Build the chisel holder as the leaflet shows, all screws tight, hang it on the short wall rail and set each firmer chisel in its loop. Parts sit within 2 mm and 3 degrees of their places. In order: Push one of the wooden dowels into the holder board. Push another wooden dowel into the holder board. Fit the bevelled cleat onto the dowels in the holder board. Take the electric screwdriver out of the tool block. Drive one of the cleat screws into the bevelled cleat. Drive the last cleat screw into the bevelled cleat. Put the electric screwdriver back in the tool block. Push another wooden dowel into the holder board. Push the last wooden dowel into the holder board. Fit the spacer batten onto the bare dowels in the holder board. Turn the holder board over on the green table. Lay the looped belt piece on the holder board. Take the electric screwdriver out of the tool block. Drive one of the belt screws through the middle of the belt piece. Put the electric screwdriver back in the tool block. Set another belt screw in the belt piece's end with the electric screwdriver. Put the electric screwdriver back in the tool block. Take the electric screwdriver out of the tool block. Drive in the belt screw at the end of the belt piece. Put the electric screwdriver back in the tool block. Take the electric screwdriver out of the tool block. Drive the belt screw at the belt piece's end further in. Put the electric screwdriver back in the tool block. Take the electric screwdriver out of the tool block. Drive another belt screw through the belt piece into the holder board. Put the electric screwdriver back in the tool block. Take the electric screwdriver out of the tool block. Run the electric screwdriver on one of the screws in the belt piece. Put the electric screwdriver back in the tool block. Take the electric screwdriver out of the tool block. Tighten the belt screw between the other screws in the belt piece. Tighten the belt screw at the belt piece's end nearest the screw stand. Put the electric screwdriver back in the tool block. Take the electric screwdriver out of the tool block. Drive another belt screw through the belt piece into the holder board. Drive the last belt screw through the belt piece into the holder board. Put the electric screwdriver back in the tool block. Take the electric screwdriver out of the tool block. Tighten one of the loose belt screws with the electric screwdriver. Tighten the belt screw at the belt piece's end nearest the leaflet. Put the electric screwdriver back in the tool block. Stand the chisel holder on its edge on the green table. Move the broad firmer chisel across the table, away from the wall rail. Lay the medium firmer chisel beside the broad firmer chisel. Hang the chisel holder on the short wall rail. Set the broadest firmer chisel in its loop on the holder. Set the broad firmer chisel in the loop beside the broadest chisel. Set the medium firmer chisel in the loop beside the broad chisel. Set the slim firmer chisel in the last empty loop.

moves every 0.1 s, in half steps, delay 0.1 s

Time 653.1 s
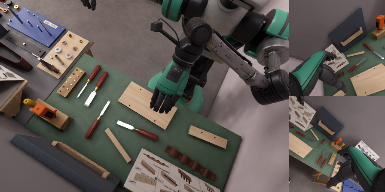C570 R470615388500600500452500412096t515488623i521606624m504606625r487607622l472604602e479638453 L524629301500600500548500588096t515512623i521394624m504394625r487393622l472396602e610618302

hold
R502494500 L502492500e496506501
R501480502e501482502 L501478502e488504506
R501462504e501466502 L501462504e483498512
R503448505e500452500 L501448504498500500500e480490516
R503458503e502460500 L501458502e487488513
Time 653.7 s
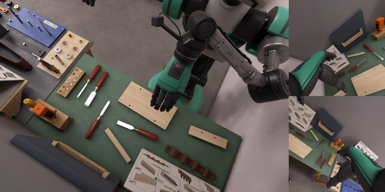C570 R470610389500600500452500412096t515488623i521606624m504606625r487607622l472604602e479634453 L525623301500600500548500588096t515512623i521394624m504394625r487393622l472396602e608619303

R500474500e501474502 L500474500e496490509
R499480498e500480502 L500480498500500500500e498490508
R499474498e501476502 L499474498e496486509
R500468498e501470502 L500470500e495482511
R500460500e503460505 L500462500e493478513
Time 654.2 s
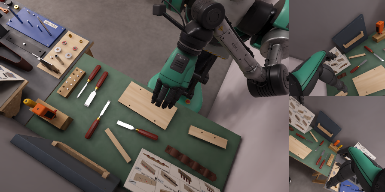C570 R470602388500600500452500412096t515488623i521606624m504606625r487607622l472604602e479626454 L525615301500600500548501588096t515512623i521394624m504394625r487393622l472396602e605615306

R502458500e503458505 L500460500e491480514
R500468498e501468502 L500470500e491484514
R499484496e499486498 L499488498e492494508
hold
R499504498 L499504498502500499500
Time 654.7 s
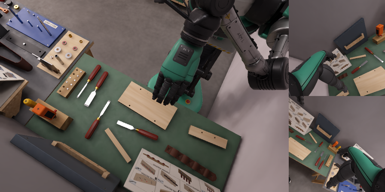C570 R470594388500600500452500412096t515488623i521606624m504606625r487607622l472604602e479616454 L525608301500600499548501588096t515512623i521394624m504394625r487393622l472396602e603610309

hold
hold
hold
B500498501
B500492504
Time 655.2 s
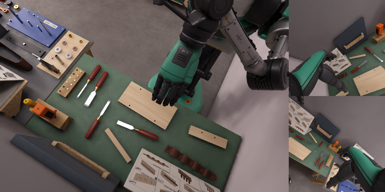C570 R470594388500600500452500412096t515488623i521606624m504606625r487607622l472604602e479617454 L524608301500600500548499588096t515512623i521394624m504394625r487393622l472396602e603611309

B500484509
L493500503 B500476513
B499469516
B499462519
B500457523
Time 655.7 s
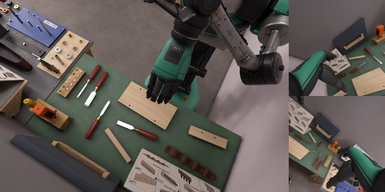C570 R460594388500600500456500410096t515488623i521606624m504606625r487607622l472604602e469617454 L519608303500600501544499590096t515512623i521394624m504394625r487393622l472396602e598611314

B500453525
B500451526
B500449527
B501448528
B500448528
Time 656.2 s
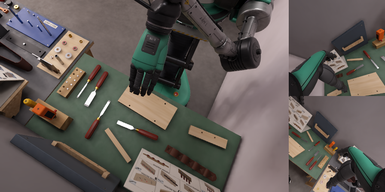C570 R440594387500600500464500407096t515488623i521606624m504606625r487607622l472604602e443617454 L506608308500600500536500593096t515512623i521394624m504394625r487393622l472396602e584611326

B500450526
B500454524
B500459522
B500464519
B500470515
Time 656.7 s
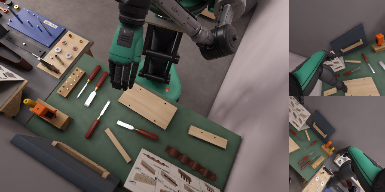C570 R420595384500600500473500404096t515488623i521606624m504606625r487607622l472604602e417617451 L492608312500600500527500596096t515512623i521394624m504394625r487393622l472396602e569611336

B500478512
B499486508
hold
hold
hold
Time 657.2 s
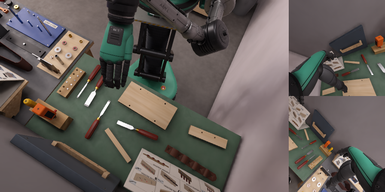C570 R413595383500600500476500403096t515488623i521606624m504606625r487607622l472604602e406617449 L488608313500600500524500597096t515512623i521394624m504394625r487393622l472396602e562611340

hold
hold
hold
hold
hold
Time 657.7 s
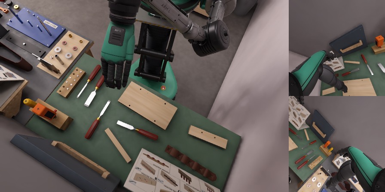C570 R413594383500600500476500403096t515488623i521606624m504606625r487607622l472604602e406617449 L488608312500600500524500597096t515512623i521394624m504394625r487393622l472396602e563611340

hold
hold
Ri501500500r500494501l500499500
Ri502500500m501500500r500467498l502482507
Rm502500500r502439474l505451500
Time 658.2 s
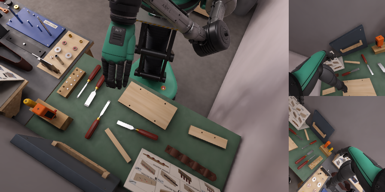C570 R414594383500600500476500403096t515488623i522605624m504606625r487602622l472602603e407617449 L489608312500600500524500597096t515512623i521394624m504394625r487393622l472396602e563611340

Rr502446453l507438474
Ri501500500r504472453l505458452
Rl503486463
Rl500502484
Rl500501496
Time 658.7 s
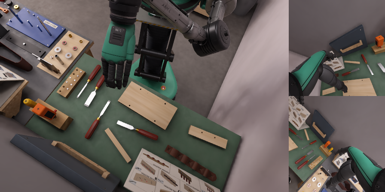C570 R414594383500600500476500403096t515488623i524605624m506606625r490539570l478538564e407617449 L489608312500600500524500597096t515512623i521394624m504394625r487393622l472396602e563611340

R499502498r500500498l500501497
R488518481499498498500r500501496l501500497
R467552447497496493500r500500498
R445598411496494491500r500501499
R430650385496492491500e509588479
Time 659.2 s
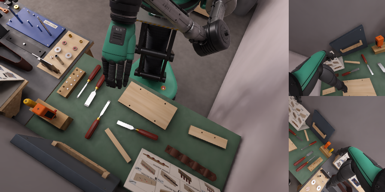C570 R409601376503600499478500403096t515488623i524605624m506606625r490540567l479539560e406620448 L489607313500600500524500597096t515512623i521394624m504394625r487393622l472396602e563611340

R431700373497490493500e518608477
R448738379498488500500e529618480
R474758398499484506500e542620487
R504750421500482510500e549610493
R527718447499482512500e549590499
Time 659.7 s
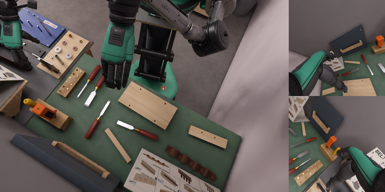C570 R396658347506600500489500401096t515488623i524605624m506606625r490540567l479539559e412645443 L488608312500600500524500597096t515512623i521394624m504394625r487393622l472396602e563611340

R534664469500486510500e542566504
R524598483498492508500e528540504
R512540493
R504510499
hold
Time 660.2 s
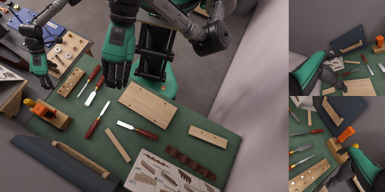C570 R402688340500600500497500400096t515488623i524605624m506606625r490540567l479539559e420660443 L489608312500600500524500597096t515512623i521394624m504394625r487393622l472396602e563611340

R500498500500498500500
R499504498t500503501i500494501m500497500
R493530488t500508501i500489501m500492500
R489558477t500512501i500486500m500488500
R486570470t500512500i500488500m500488500
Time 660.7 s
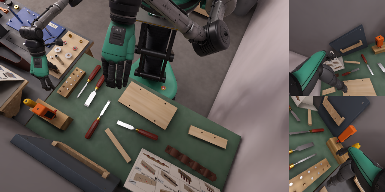C570 R401692339500600500498500400089t515494624i524596626m506600625r490540567l479539559e420661442 L489608312500600500524500597096t515512623i521394624m504394625r487393622l472396602e563611340

R488568473t500511500i500488500m500488500
R490568481t500512500i500487500m500488500
R494562492t500514500i500488500m500488500
R499540498t500512500i500488500m500488500
Rt500510500i500488500m500488500
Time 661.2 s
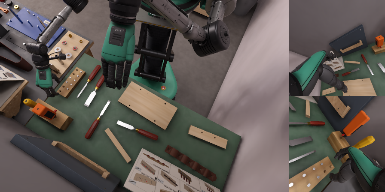C570 R398709334500600500498500400049t515514624i524576625m506580625r490540567l479539559e424665437 L489608312500600500524500597096t515512623i521394624m504394625r487393622l472396602e563611340

Rt500509500i500488500m501488500
Rt500510500i500495500m501488500
Rt500510500i500496500m500495500
Rt500504500m500495500
Rt500504500
